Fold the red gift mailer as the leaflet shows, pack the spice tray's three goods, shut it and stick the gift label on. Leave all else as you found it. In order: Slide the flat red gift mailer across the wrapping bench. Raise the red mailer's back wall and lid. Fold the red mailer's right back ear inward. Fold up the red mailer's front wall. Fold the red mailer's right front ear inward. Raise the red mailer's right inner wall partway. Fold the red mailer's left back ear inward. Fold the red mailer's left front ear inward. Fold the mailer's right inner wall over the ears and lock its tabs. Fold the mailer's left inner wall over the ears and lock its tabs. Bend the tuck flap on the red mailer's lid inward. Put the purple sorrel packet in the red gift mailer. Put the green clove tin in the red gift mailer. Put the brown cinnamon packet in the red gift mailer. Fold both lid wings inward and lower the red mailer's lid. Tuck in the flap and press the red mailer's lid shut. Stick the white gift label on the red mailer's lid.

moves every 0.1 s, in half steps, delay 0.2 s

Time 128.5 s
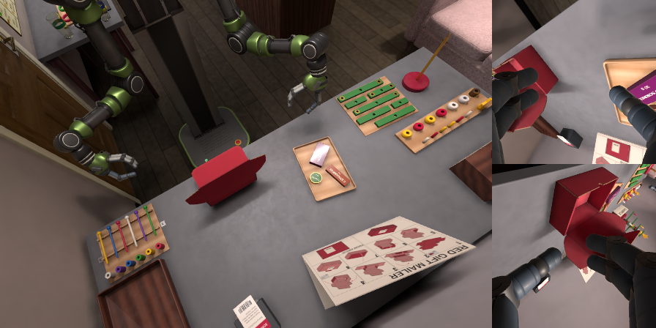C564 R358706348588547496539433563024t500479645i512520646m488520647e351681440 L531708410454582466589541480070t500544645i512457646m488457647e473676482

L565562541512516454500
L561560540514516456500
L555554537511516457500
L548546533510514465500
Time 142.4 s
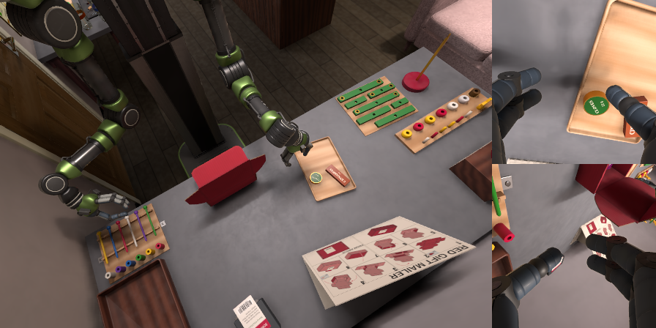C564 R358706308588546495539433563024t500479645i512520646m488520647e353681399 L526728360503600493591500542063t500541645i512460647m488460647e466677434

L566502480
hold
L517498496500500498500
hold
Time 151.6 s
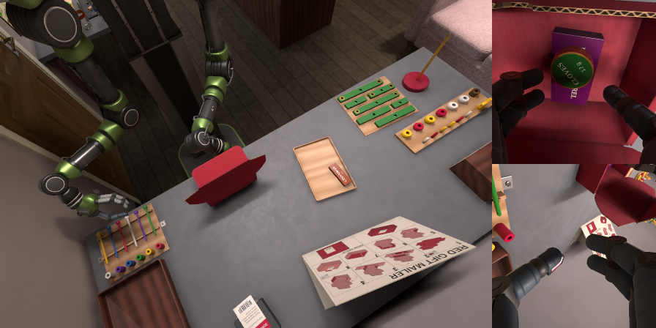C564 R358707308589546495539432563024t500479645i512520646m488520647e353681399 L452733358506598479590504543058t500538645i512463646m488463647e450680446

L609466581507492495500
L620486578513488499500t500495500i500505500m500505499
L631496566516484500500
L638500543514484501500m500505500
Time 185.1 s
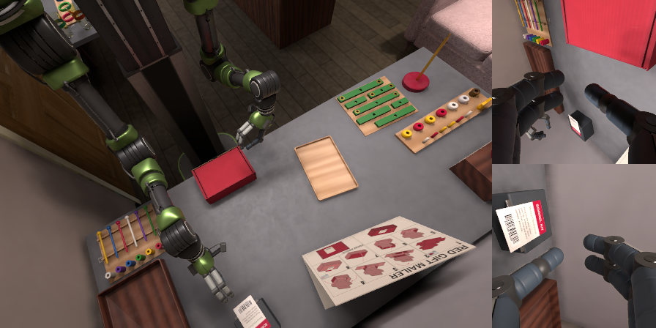C564 R458699239556538426523407470019t500481646i512518646m488518646e383670347 L474694361440562449566574513020t500519645i512482647m488482646e445680449

R500544502e500540498 L500544502e500542500
R500560502e500552498 L500560500e500552500
R500566500e500556498 L500566500e500556502
R500562502e500558500 L498564502e500558502
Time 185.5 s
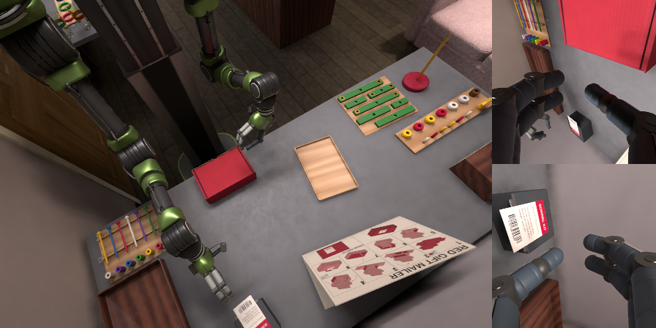C564 R458701240556538426523407470019t500481646i512518646m488518646e383672347 L474697362440562449566574513020t500519645i512482647m488482646e445682450

R498554502e500558498 L498556502e500560498
R497540503e500552498 L497540503e505556495
L500522502
R500508502
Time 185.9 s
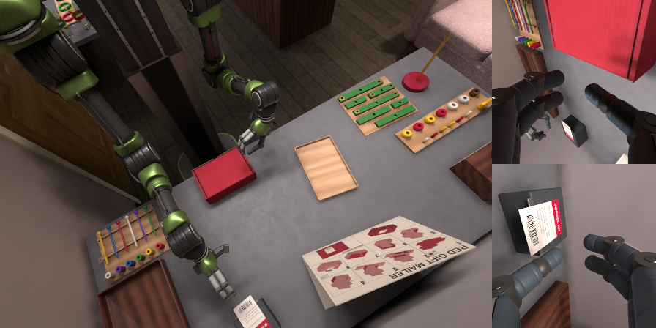C564 R458711239556538426523407470019t500481646i512518646m488518646e383681347 L474707361440562449566574513020t500519645i512482647m488482646e444691450

hold
hold
hold
R500518500493500494500
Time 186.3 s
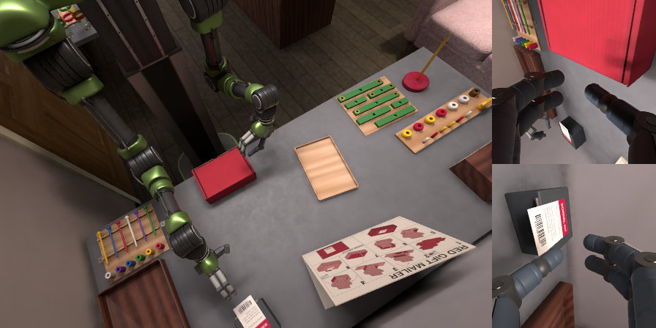C564 R458714240556538426523407470019t500481646i512518646m488518646e383686347 L474710361440562449566574513020t500519645i512482647m488482646e445696449

R501538496484500488500
R501566494474500480500
R504584493465500474500
R507594487460500469500
R510596482460500469500
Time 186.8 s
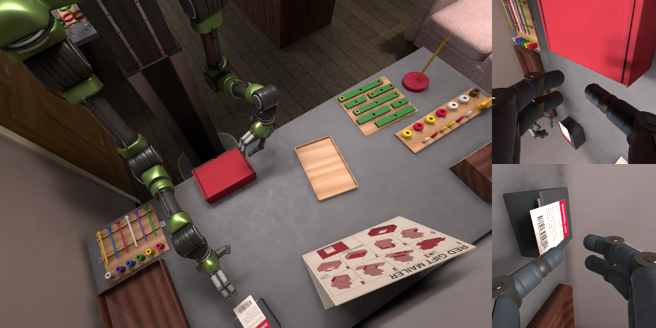C564 R459719239557531424518405476020t500481646i512518646m488518646e381687349 L474710361440562449566574513020t500519645i512482647m488482646e445696449

R519576471468502477500
R527552461479502485500
R530526456
R529512461
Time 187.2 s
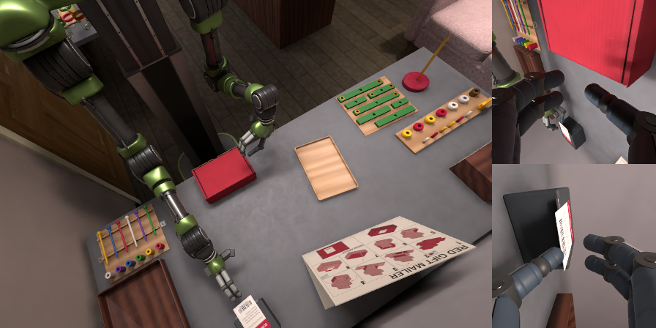C564 R461732236560506420503400495020t500481646i512518646m488518646e382687348 L474710362440562449566574513020t500519645i512482647m488482646e445696449

R518502473
hold
hold
Rt500504500i500497500m500497500
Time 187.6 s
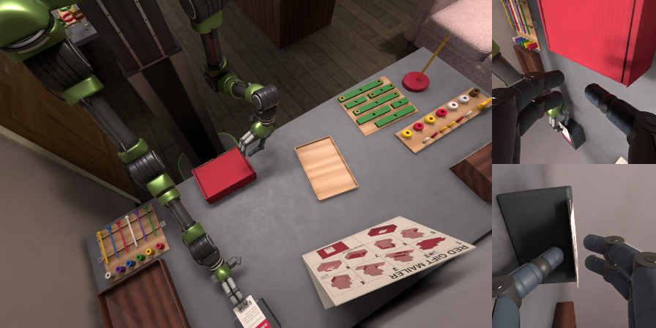C564 R465736229560500420500400500020t500481646i512518646m488518646e388679338 L474710361440562449566574513020t500519645i512482647m488482646e445696449

Rt500505500i500496500m500496500
Rt500505500
R500498502t500505500i500496500m500496500
R500498502t500505500i500496500m500496500
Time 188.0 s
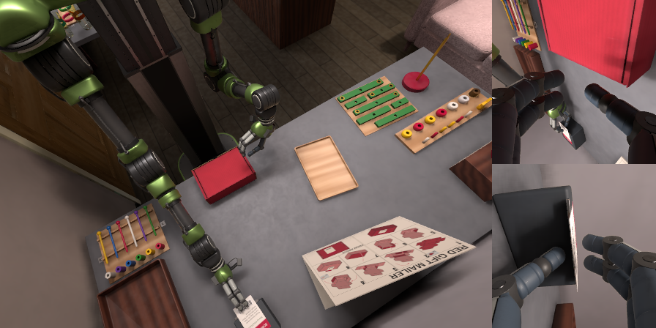C564 R466736228560500420500400500015t500484646i512516646m488516646e389678337 L474710362440562449566574513020t500519645i512482647m488482646e445696449

Rt500505500i500496500m500496500
Rt500505500i500496500m500496500
Rt500505500i500496500m500496500
Rt500504500i500496500m500496500
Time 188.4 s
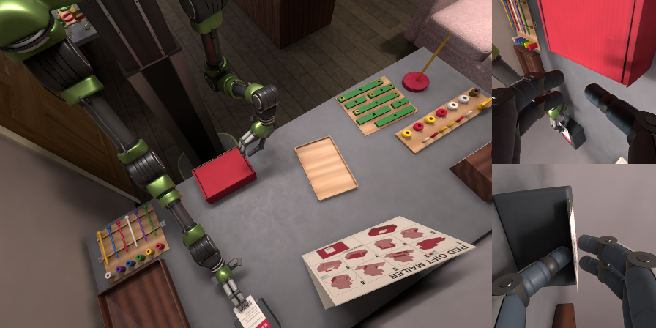C564 R466736228560500420500400500005t500489646i512511646m488511646e389678337 L474710361440562449566574513020t500519645i512482647m488482646e445696449

Ri500496500m500496500
Rt500502499i500499500m500499500
Rt500506497i500497498m500497498
hold
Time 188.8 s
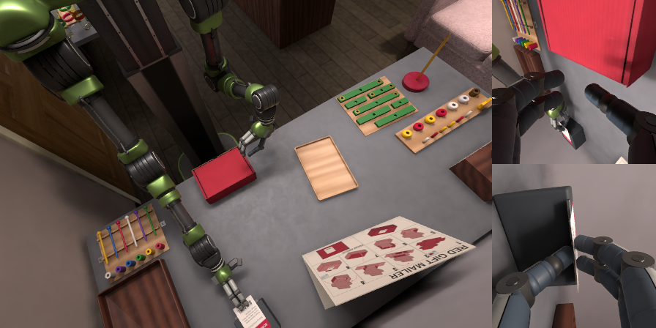C564 R466736228560500420500400500000t500493646i512508647m488508647e389678337 L474710361440562449566574513020t500519645i512482647m488482646e445696449

Rt500507497i500496498m500496498
hold
Rt500506498i500495499
Rm500495499
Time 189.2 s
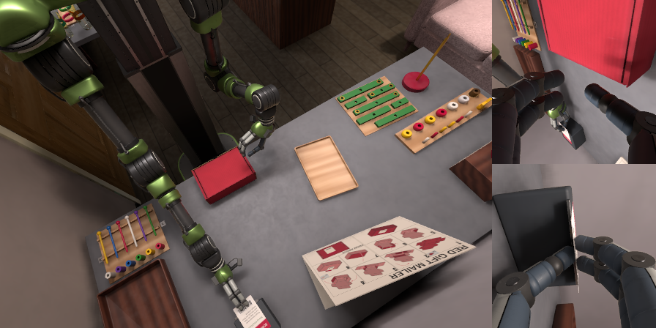C564 R466736228560500420500400500000t500494645i512508646m488508646e389678337 L474710361440562449566574513020t500519645i512482647m488482646e445696449

hold
hold
R494498509
R488498516
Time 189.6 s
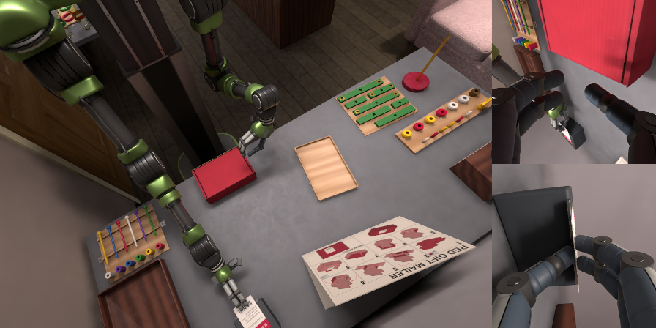C564 R466736228560500420500400500000t500494646i512508647m488508647e389678337 L474710361440562449566574513020t500519645i512482647m488482646e445696449

R479498528
R473492537
R471472541
R476440534
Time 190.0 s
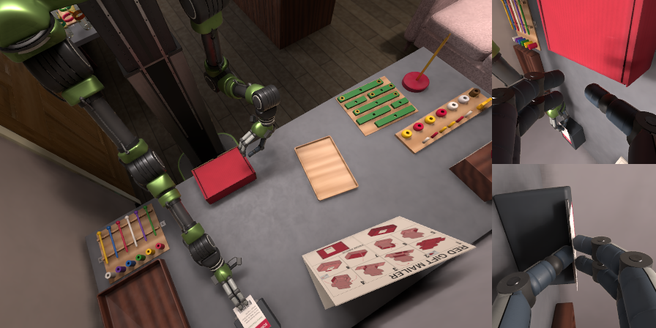C564 R465736230560501420500400500000t500493646i512507647m488507647e388680339 L474710361440562449566574513020t500519645i512482647m488482646e445696449

R479410530
R479394538
R477398565
R473418594500502500500
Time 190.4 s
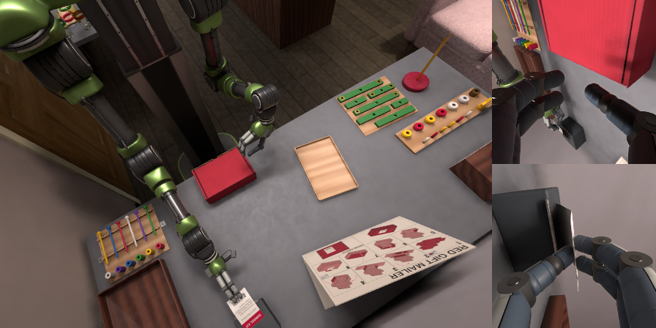C564 R461727235560501420500400499000t500494646i512507647m488507647e382687349 L474710362440562449566574513020t500519645i512482647m488482646e445696449

R471448621
R470472635500504500500
R471488641500506500500
R472496643
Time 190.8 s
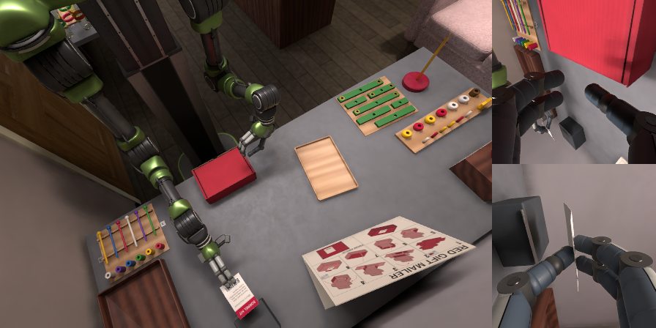C564 R457715249559502419501400499000t500494646i512507647m488507647e374693362 L474710361440562449566574513020t500519645i512482647m488482646e445696449

R472498643500506500500
R472498643
R472498643502504500500
R472498643502504500500
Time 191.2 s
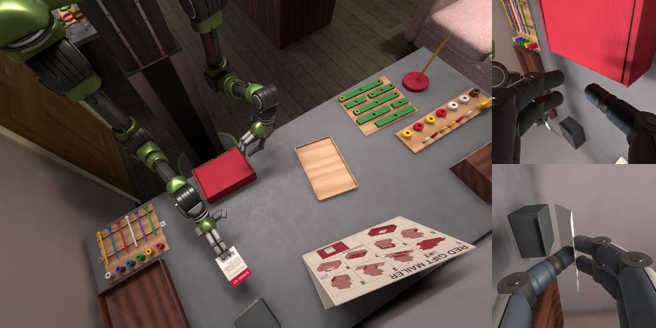C564 R453715271556502417501400498000t500494646i512507647m488507647e363696378 L474710361440562449566574513020t500519645i512482647m488482646e445696449

R472500643502504500500
R472500643500506500500
R470500643
R470500643500504500500
